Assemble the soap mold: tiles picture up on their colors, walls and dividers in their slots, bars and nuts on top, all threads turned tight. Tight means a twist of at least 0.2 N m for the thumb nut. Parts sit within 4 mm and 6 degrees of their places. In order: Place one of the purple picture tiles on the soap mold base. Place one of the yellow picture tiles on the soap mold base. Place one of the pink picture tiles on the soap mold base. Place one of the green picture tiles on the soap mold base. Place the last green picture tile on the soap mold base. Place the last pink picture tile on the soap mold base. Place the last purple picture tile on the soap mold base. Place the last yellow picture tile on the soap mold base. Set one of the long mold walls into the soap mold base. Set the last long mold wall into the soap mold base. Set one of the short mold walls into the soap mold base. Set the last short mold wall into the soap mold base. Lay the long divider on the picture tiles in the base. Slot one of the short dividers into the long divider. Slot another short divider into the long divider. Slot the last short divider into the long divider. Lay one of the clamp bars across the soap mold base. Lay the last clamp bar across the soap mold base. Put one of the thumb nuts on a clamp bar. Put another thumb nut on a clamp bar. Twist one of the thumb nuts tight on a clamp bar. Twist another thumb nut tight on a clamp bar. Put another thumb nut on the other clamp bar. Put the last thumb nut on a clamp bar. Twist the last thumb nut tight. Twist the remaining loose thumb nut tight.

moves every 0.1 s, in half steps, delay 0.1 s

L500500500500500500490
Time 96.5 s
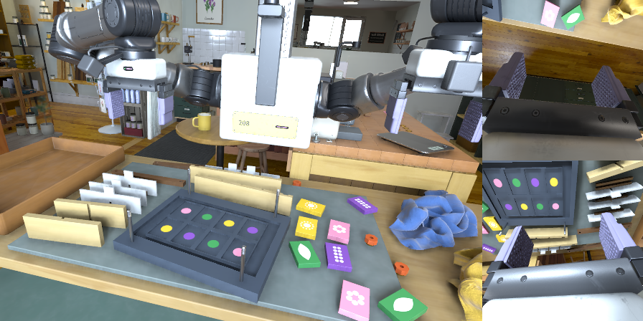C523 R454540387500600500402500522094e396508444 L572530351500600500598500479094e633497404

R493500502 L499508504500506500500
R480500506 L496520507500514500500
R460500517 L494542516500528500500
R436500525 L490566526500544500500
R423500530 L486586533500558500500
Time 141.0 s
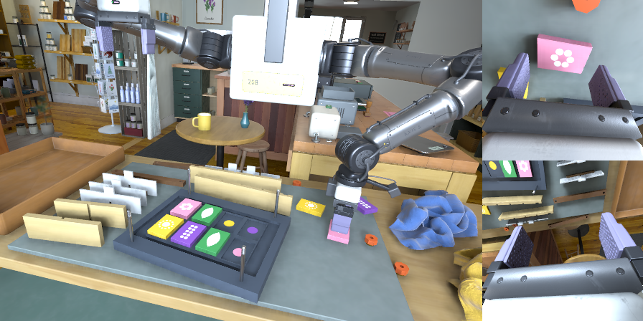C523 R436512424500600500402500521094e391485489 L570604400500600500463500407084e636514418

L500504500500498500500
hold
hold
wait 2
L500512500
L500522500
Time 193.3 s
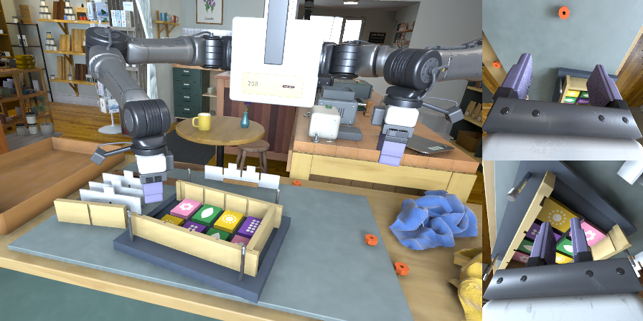C523 R449586392500600500468500595023e408513457 L583556393500600500462500407077e655504432

R383500523501542501500
R386500523501540501500
R390502521500538500500
R411514516500532500500
R434530512500524500500
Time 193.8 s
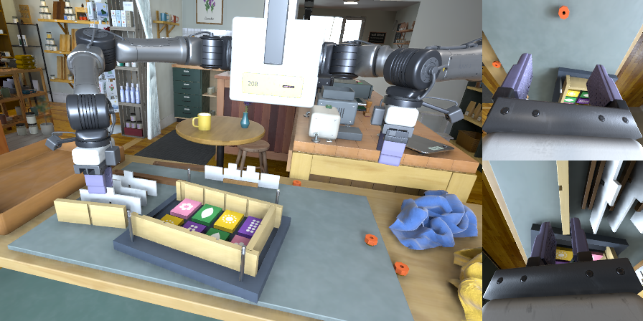C523 R419588398500600500504500600023e396514471 L583556393500600500462500407077e655504432

R466534507500512500500
R487530502500504500500
R497518500
R500506500
hold
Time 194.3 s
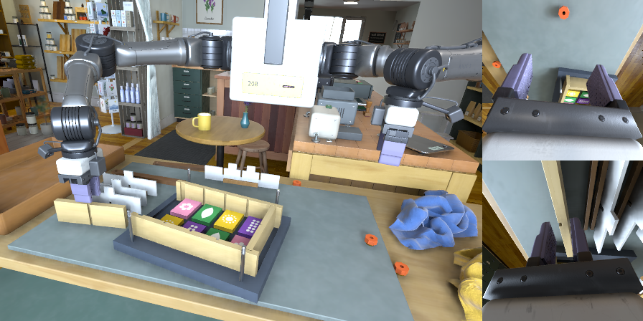C523 R414594399500600500510500600023e396517473 L583555393500600500462500407077e654504432

hold
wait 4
R501520501
R501542501500502503500
R501548501e511514485
R503538500500500500484e509512487
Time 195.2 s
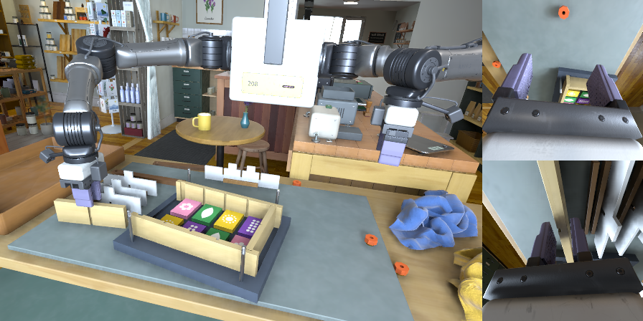C523 R414600399499600500510500599023e397520471 L583555393500600500462500407077e654504432

R500524500
R499512501
hold
hold
hold
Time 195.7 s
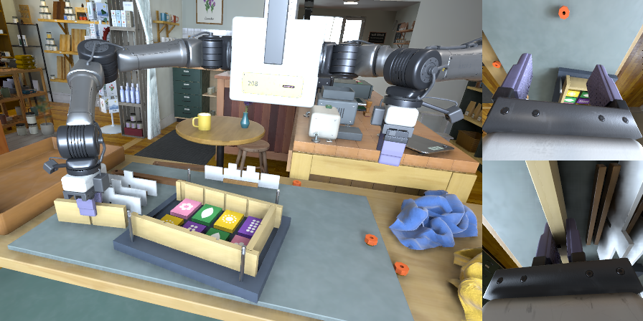C523 R414604399499600500510500599013e398522470 L583555393500600500462500407077e654504432

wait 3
R501484499
R503462500500496500500
R511436500500482500500
R523422502500466500500
R540434504500456500500
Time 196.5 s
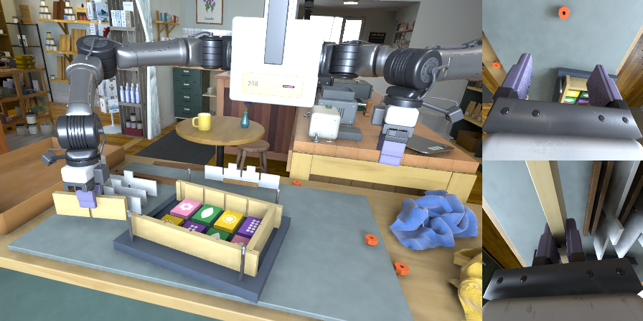C523 R416594399499600500501500600013e396516472 L583555393500600500462500407077e654504432

R554458506500450500500
R568472506500448500500
R577474506501448499500
R579474505501448499500e519480474
R581476507500448500500
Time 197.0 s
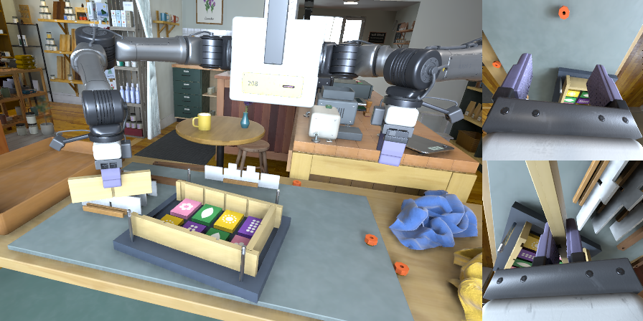C523 R434583401500600500454500589013e398511469 L583555393500600500462500407077e654504432

R579476505500448500500
R575476507500448500500
R567478505500448500500
R554486504501450499500
R538504503501458499500
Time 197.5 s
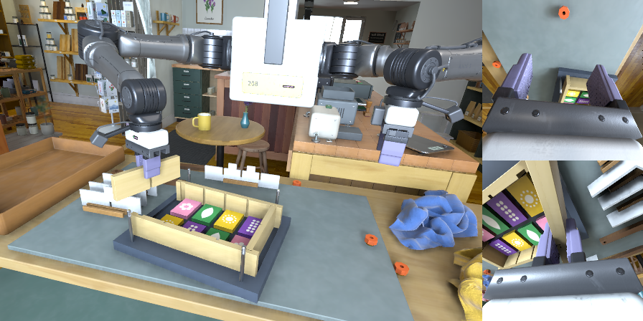C523 R454577402500600500417500556013e404508462 L583555393500600500462500407077e654504432

R524522503500468500500
R511530502500482500500
R504528501
R500518500
hold
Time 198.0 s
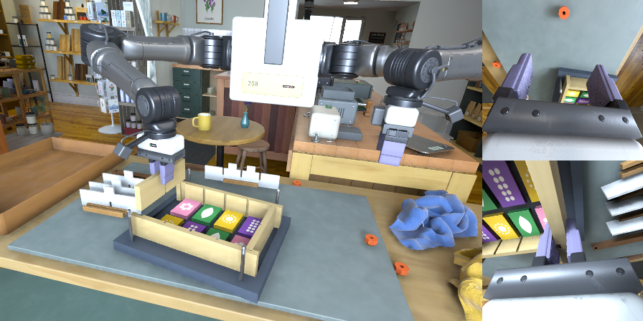C523 R458583403500600500407500538013e406512460 L583555393500600500462500407077e654504432

hold
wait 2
R500500500
R500502500
R500506503
R500510503
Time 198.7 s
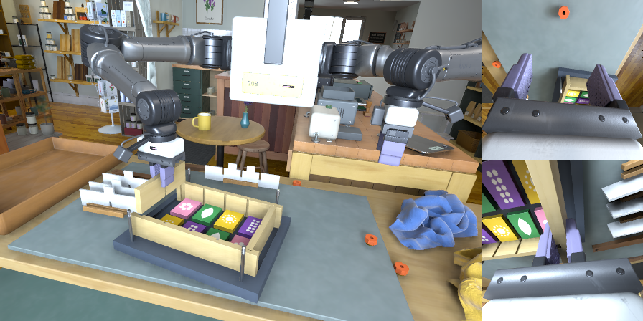C523 R458584403500600500408500538013e405512460 L583555393500600500462500407077e654504432

R499510501
R500510500
R500510500
R500512500
R500510500
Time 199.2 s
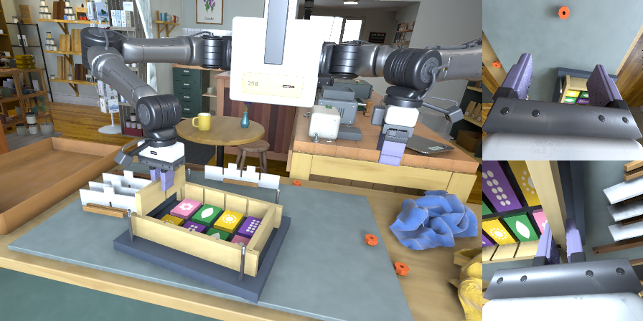C523 R458587403500600500408500538013e406514460 L583555393500600500462500407077e654504432

R500510500
R500510500
R500510500
R500510500
R500510500e504500496
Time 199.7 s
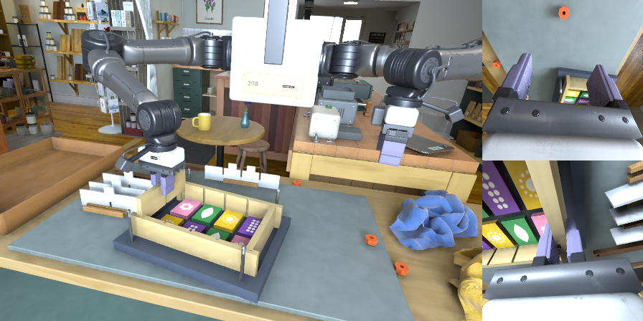C523 R458590403500600500408500538013e406515459 L583555393500600500462500407077e654504432

R500510500e504498496
R500510500
R500510500
R500510500
R500510500
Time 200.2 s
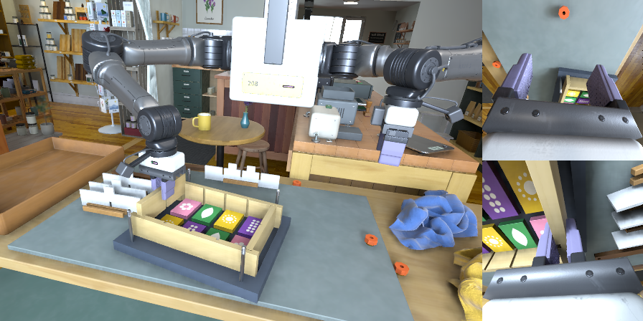C523 R458593403500600500408500538013e407516459 L583555393500600500462500407077e654504432

R500510500
R499510499
R499510499
R500510500
R500510500
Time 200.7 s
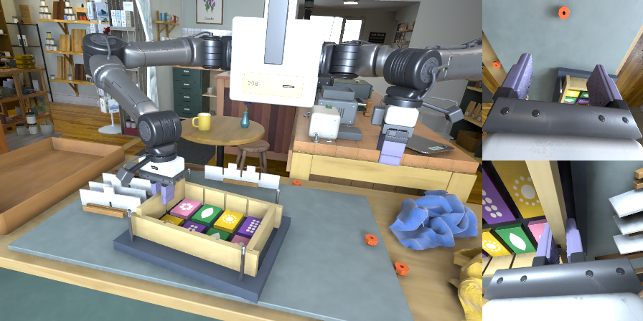C523 R458596403500600500408500538013e407517458 L583555393500600500462500407077e654504432

R500510500
R500510500
R500510500
R500510500
R500510500500500500510
